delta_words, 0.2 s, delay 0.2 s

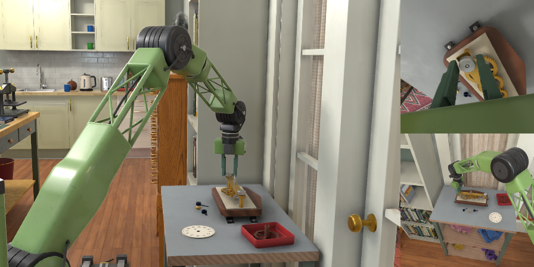R 115 437 1665, 0 100 0, 97 0 -24, 32. Base. Camera 526, 0 16 99, 100 -1 0

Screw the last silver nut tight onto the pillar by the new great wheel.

R right 0 ccw 35 open 8 B500500500
